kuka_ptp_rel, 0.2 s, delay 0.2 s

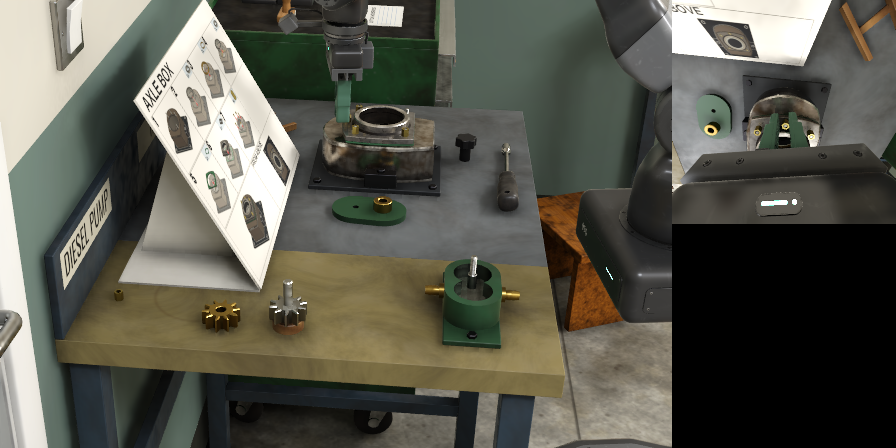R joints 22 42 80 0 57 -23, 533 -255 949, 1 0 -100, 2 -100 0, 13. Torso joints 475. Base. Camera 663 1307 1608, -7 -87 -48, -100 7 2

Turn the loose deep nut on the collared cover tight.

PTP_REL {A1 -0.99, A2 0.31, A3 -0.72, A4 -0.02, A5 0.41, A6 1.00}
GRIP(13.1)
